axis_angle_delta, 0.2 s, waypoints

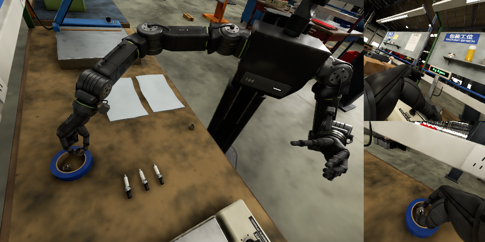R 615 -516 79, 23 30 -93, 81 -59 1, 8, tips 12 24 104, 13 52 105, 6 38 52, -8 36 47, -19 35 43. L 485 73 263, 45 -88 -19, -85 -35 -41, 81, tips 13 10 103, 18 -89 104, 3 -89 105, -11 -90 102, -24 -88 86. Camera 809 -220 549, -69 -8 -72, -30 94 19

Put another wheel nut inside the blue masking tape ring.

right position: 0.0 -4.7 -1.2; rotation: -0.87 0.32 -0.38 1.2; gripper: 0.0; thumb: 0.1 1.3 -0.4; index: 0.1 -1.1 -0.4; middle: 0.0 0.0 0.1; ring: 0.0 -0.1 0.1; little: 0.0 0.0 0.0
left position: 0.0 0.0 0.0; rotation: -0.83 -0.52 -0.18 0.1
